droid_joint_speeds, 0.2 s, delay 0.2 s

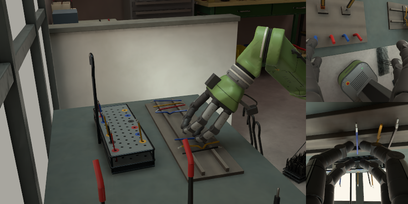R joints 10 -7 16 118 17 -110 -32, 511 -353 39, 50 -40 -76, 63 78 0, 8, tips 18 -12 147, 18 12 147, -18 12 147, -18 -12 147. L joints -2 33 12 86 153 155 -167, 601 38 140, 11 -58 -81, -59 -69 41, 126, tips 18 74 147, 18 -74 147, -18 -74 147, -18 74 147. Torso joints 659. Base. Camera 1067 92 394, -65 -67 -37, -71 70 -3

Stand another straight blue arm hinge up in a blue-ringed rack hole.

[0.01, 0.00, -0.01, 0.00, 0.01, 0.03, -0.03, 0.94, 0.000, 0.000, 0.000, 0.000, 0.000, 0.000, 0.000, 0.000, 0.000, 0.000, 0.000, 0.000, 0.00, 0.00, 0.00, 0.00, 0.00, 0.00, 0.00, 0.00, 0.000, 0.000, 0.000, 0.000, 0.000, 0.000, 0.000, 0.000, 0.000, 0.000, 0.000, 0.000, 0.000, 0.000, 0.000, 0.00]
